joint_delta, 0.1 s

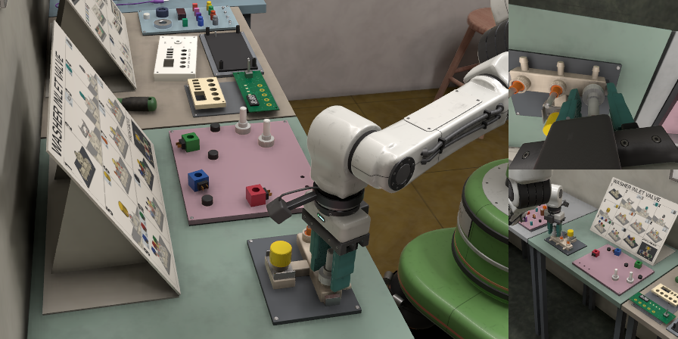R joints -51 50 63 56 -43 -86 -170, 869 188 41, 0 0 -100, 11 99 0, 40. Torso joints 554. Base. Camera 1449 757 744, -51 -66 -55, -80 60 2

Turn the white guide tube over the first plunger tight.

R500500500500500500501463 B500500500
